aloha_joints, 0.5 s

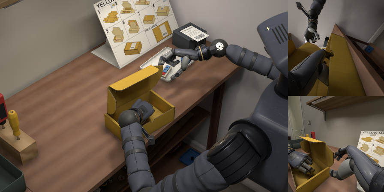R joints 25 46 -23 95 97 -38 -9, 592 -189 137, 16 73 -67, 87 22 45, 40, tips 15 19 124, 24 74 125, 6 74 125, -10 40 66, -21 39 60. L joints 34 18 -41 88 65 -50 -71, 580 -15 19, 51 -24 -83, 8 97 -24, 48, tips 4 -12 122, 23 -75 125, 6 -75 125, -10 -40 66, -21 -39 59. Torso joints 665. Base. Camera -268 970 1227, 49 -58 -64, -76 -65 1
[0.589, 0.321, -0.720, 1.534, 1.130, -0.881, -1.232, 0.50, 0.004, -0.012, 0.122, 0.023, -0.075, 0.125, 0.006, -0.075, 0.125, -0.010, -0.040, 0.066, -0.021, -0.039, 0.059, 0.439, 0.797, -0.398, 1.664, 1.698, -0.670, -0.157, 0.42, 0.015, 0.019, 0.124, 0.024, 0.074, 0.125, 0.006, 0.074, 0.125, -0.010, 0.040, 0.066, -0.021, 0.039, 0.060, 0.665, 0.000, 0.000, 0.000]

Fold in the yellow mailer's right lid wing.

[0.572, 0.307, -0.719, 1.486, 1.185, -0.871, -1.273, 0.30, 0.038, -0.030, 0.121, 0.023, -0.074, 0.125, 0.006, -0.074, 0.125, -0.010, -0.040, 0.066, -0.021, -0.039, 0.059, 0.445, 0.792, -0.400, 1.653, 1.701, -0.675, -0.162, 0.42, 0.016, 0.018, 0.124, 0.024, 0.074, 0.125, 0.006, 0.074, 0.125, -0.010, 0.040, 0.066, -0.022, 0.039, 0.059, 0.664, 0.000, 0.000, -0.001]
